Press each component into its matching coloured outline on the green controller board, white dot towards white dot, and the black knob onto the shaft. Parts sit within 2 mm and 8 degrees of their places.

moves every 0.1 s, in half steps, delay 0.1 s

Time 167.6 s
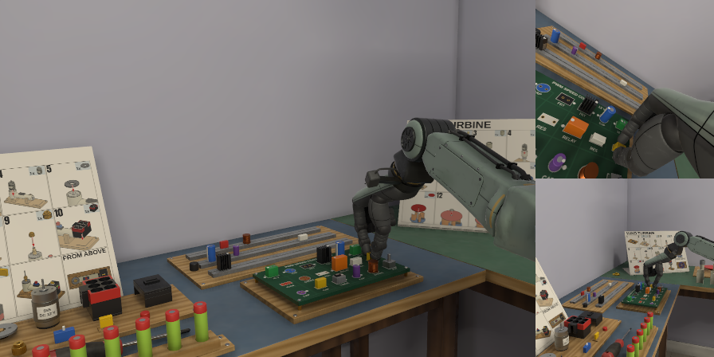C510 R552575473497600506464493593000t519542648i522568650m508554576r487551568e586536360

Rt500496500i499506500m500498504r500498505
Rm500499509r500499506
Rt500499501i500502501m500501506r500499507
Rm500500503r500499506
Rm500500503r500499505
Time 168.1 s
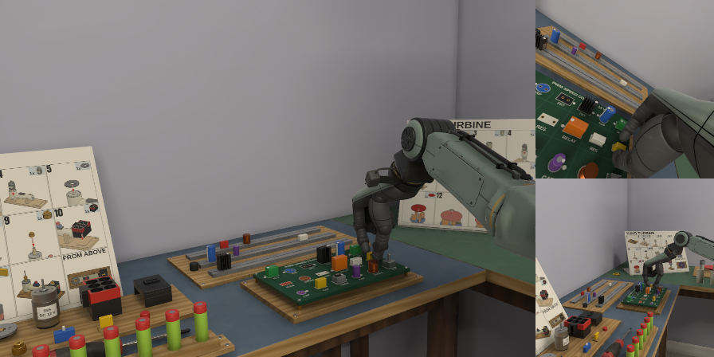C510 R552575473497600506464493593006t519538648i521575650m508553584r487550575e586536360

Rr500499503
Rm500500503
R500496500m500500503
R500488500
R496478506m499500502
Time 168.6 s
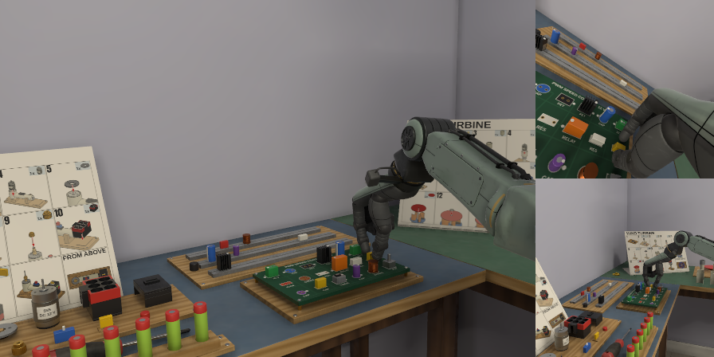C510 R552575473497600506464493593006t519538649i521574650m508552587r487548579e586536360

R489466513
R478464533t500498500i499502500m500500501
R463472556500498500500
R450482571500496500500
R445494577
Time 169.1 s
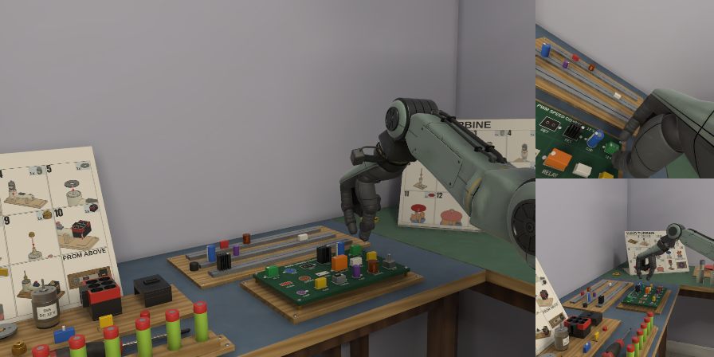C510 R546567482497600506463493593008t519537649i521576650m508552590r487548579e583535370

R443502581502498502500
R443508581502496502500
R445514579
R445518579504498502500
R450520573504498502500
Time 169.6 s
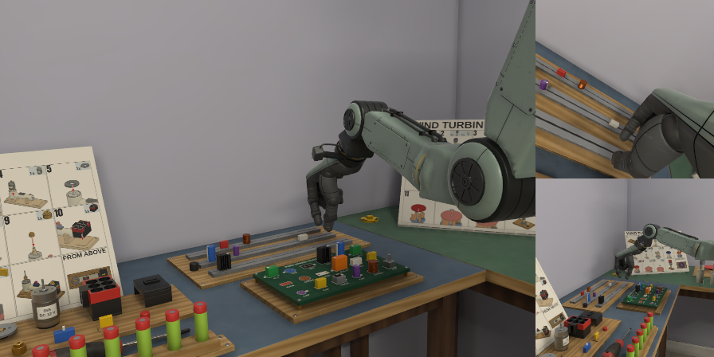C510 R530569504497600506461494592009t519536649i521576650m508552590r487548579e575527392

R458520560
R469520542
R483520523
R493516510502498500500
hold
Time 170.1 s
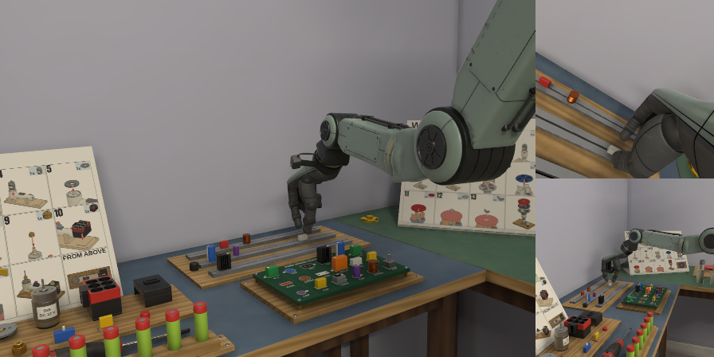C510 R521574517496600506460493591009t519536649i521576650m508552590r487548579e568518406

hold
hold
hold
R500510500502500502500
R500518498t500502500i500498500
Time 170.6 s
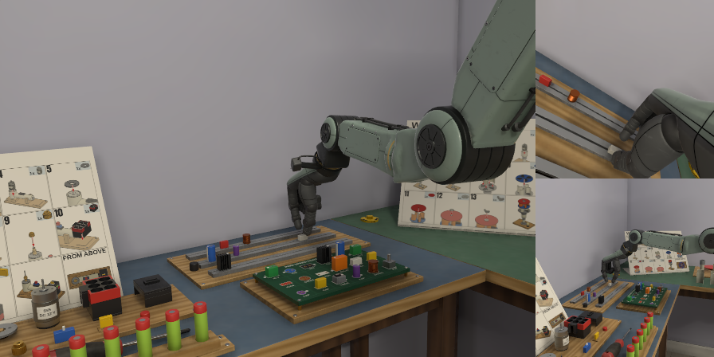C510 R521574517496600507459492591009t519536649i521576650m508552590r487548579e568518406

R502518498t500505500i501494500
R500514500
Rt500504500i501494500
Rt500504500i500494500
R500500500t500504500i500494500
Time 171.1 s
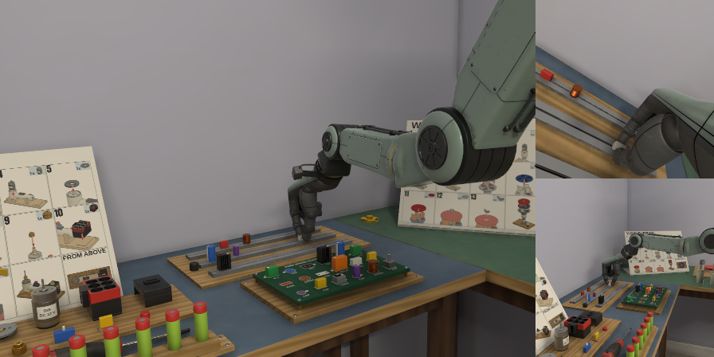C510 R522578517495600508459491591001t519541649i522570650m508552590r487548579e569518406

R500500500t500502499i500497499
R500494500t501506498i501493497m500500498r500500498
R500486498t501511496i502489495m500499496r500500496
R501474484t501513496i502488495
R502466466i502488496m500500496r500500496
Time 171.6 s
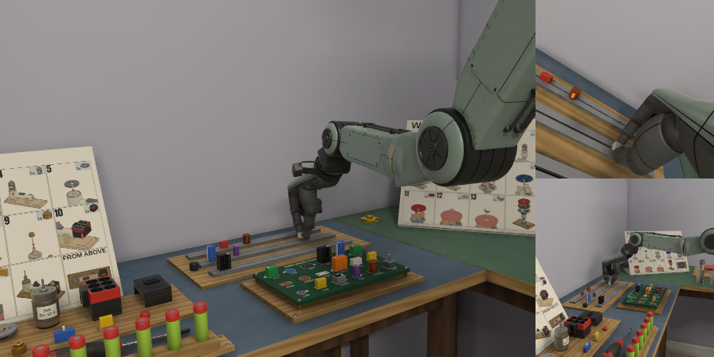C510 R522576516495600508459491591000t519543648i522567650m508552587r487548576e569518405

R505464444m500500496r500500497
R509466424m500500496r500500497
R509470412m500500496r500501497
R508474406
R508478404m500500496r500501497
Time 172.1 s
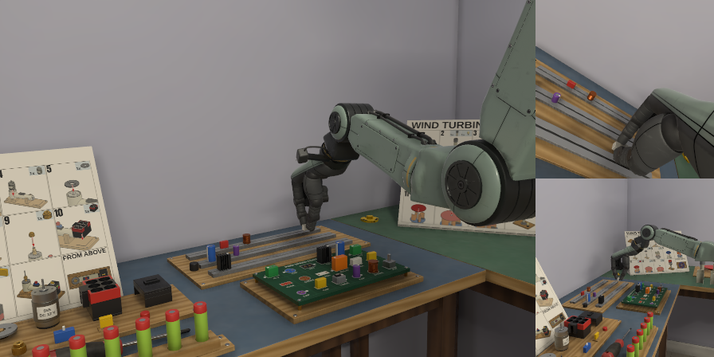C510 R523567498495599509460490591000t519543648i522567650m508552581r487549571e572527390

R510484404
R508490402t502512496m500501497r500501498
R508496402
R510506404m500502498r500502498
R510518408
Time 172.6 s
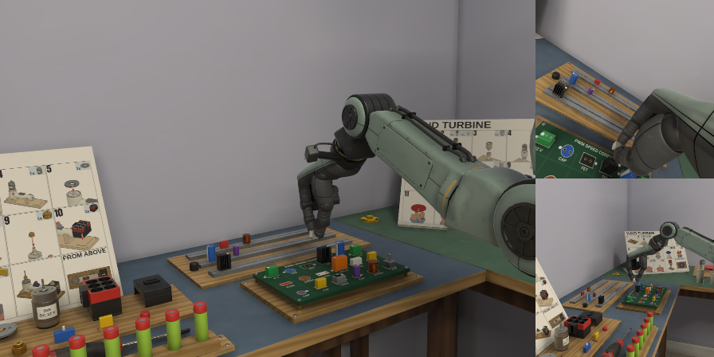C510 R526563471495599509460490591000t519543648i522567650m508553577r487551568e579535368

R506534430
R503544454
R501538478
R500528492
R500514498
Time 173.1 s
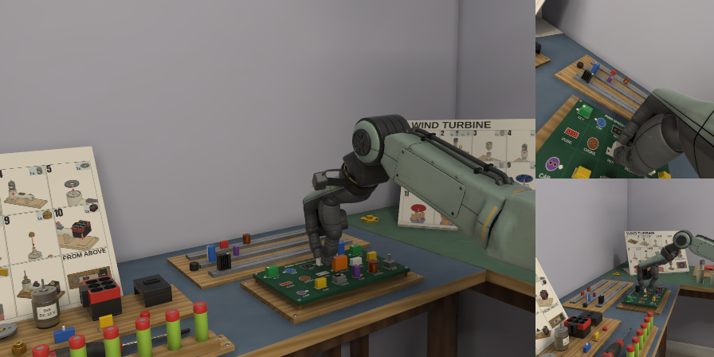C510 R527572457495600508459491591000t519543648i522567650m508554575r487552567e586537353

hold
R500500500
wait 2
R500500502500502498500
R500502504
R500504502498502498500
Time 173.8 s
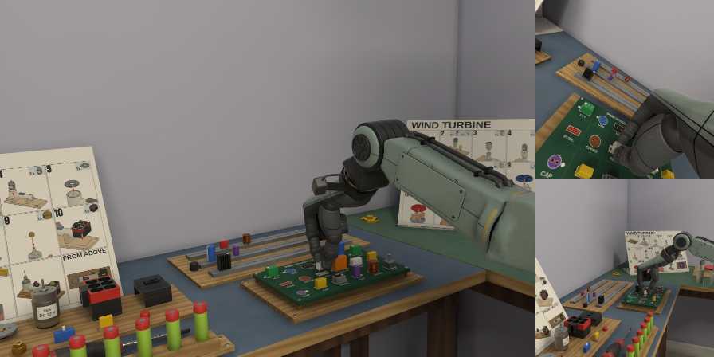C510 R527573457496600508460491591000t519543648i522567650m508554575r487552567e586537353

R500504500
R500506500500500500500
R500508500
R500506500
R500506500
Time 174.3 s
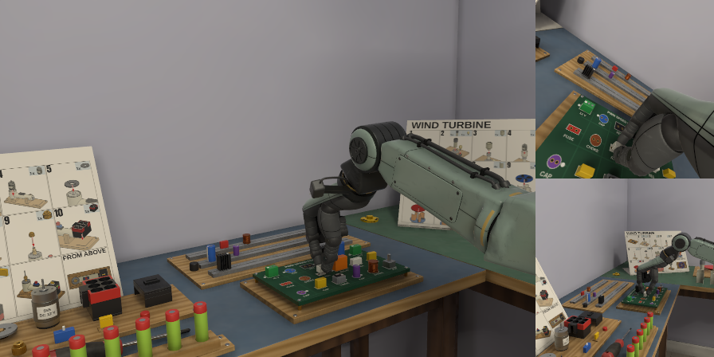C510 R527575457496600507461492592000t519543648i522567650m508554575r487552567e586537353

hold
hold
Rt501509498i501491497
Rt500503499i500497499
Rt500499500i500501500
hold
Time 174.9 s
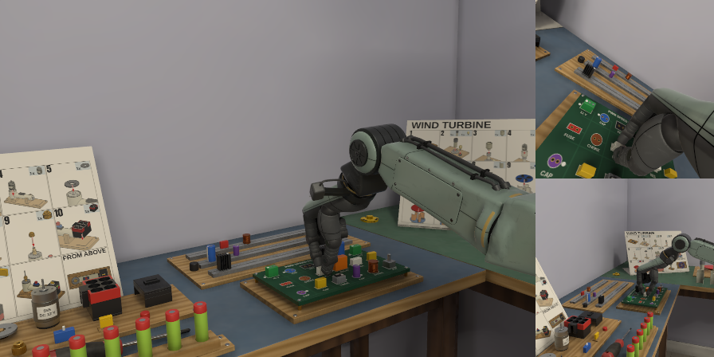C510 R527575457496600507461492592000t519542648i522568650m508554575r487552567e586537353

Rt500499500i500501500
hold
Rt500497500i499503500
Rt500496500i499504500
Rt501495500
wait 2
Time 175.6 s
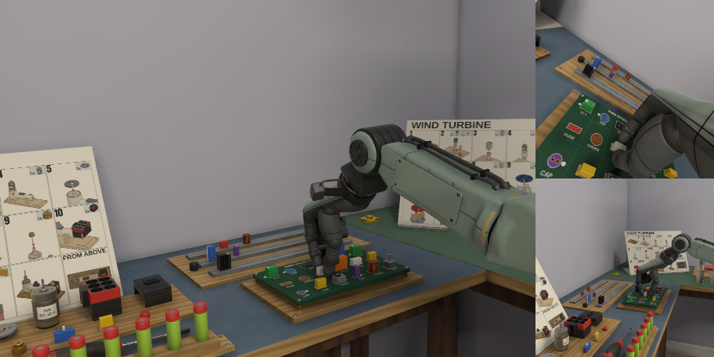C510 R527576457496600507461492592006t519538648i521572650m508554575r487552567e586537353

Rt500498500
R500498500
R500486498502508502500
R502476496502516504500i501497500m500498514r500496513
R506482492500514502500t500504501i501494500
R509494490i501494500
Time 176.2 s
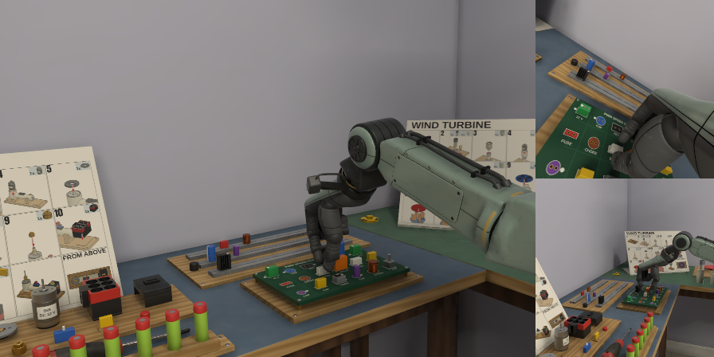C510 R527572457495600508468491594007t520535648i522571651m508552584r487549574e586537353

R509502489500500500500t500504500i501494500
R509502490t500506500i501494500
Ri500496500
R502502498t500505500
Rt500505500
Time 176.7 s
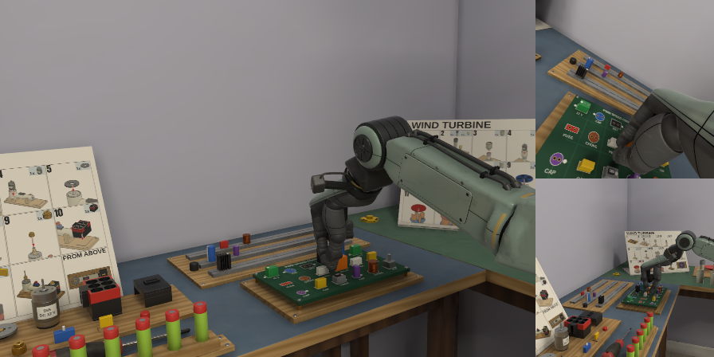C510 R529572455495600508468491594000t520543649i523562650m508552589r487548580e588537350

R500504500t500505500
R500508500t500506500
R500514500t500504499i501495499r500500499
R500520498t500505498m500500497r500501497
R502528498t500504498i500497499
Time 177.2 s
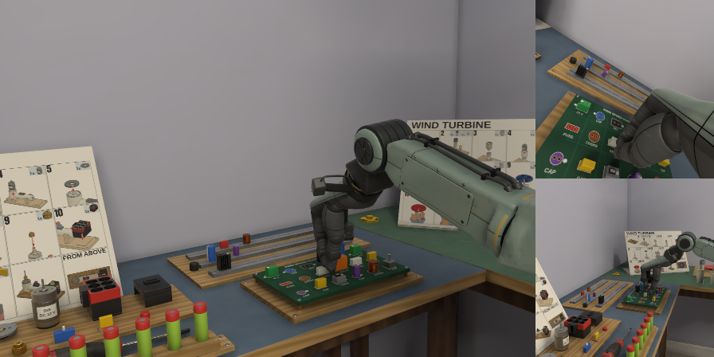C510 R529573455495599509468490594000t520547650i523562650m508552589r487548579e588537350

R502534496t500504499i499500500
R502536494i500501500m500500501r500500501
R502538494t500505499i500502501
Rt500507498i500499500
Rm500500498r500500498
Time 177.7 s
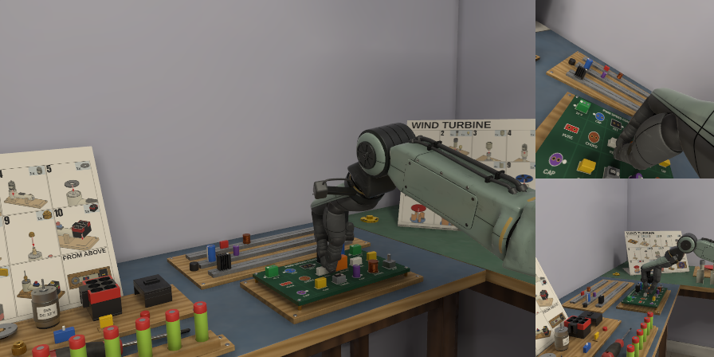C510 R529573455493599511469487594000t519546650i523560650m508552588r487549578e588537349

Rm500500497r500500497
Rt500503499i500504501m500500499r500500499
Rt500503499m500500502r500500501
Rr500500503
Rm500500502
hold
